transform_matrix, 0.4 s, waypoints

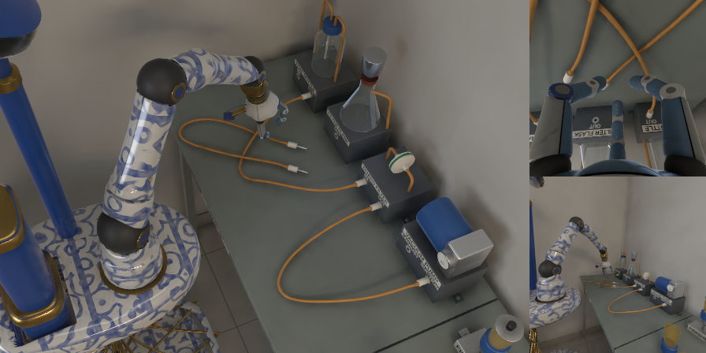R 519 245 88, 26 4 -97, 53 83 18, 38, tips 0 -27 146, 24 14 146, -24 14 147. Base. Camera 9 -750 1440, 26 51 -82, 91 -40 4
matrix: -0.805 0.534 0.259 0.519 0.562 0.826 0.044 0.245 -0.190 0.181 -0.965 0.088; gripper: 0.038; thumb: 0.000 -0.027 0.146; index: 0.024 0.014 0.146; middle: -0.024 0.014 0.147
base: 0.000 0.000 0.000

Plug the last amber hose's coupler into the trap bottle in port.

matrix: -0.659 0.747 0.082 0.477 0.734 0.664 -0.143 0.335 -0.162 -0.034 -0.986 0.056; gripper: 0.039; middle: -0.024 0.014 0.146
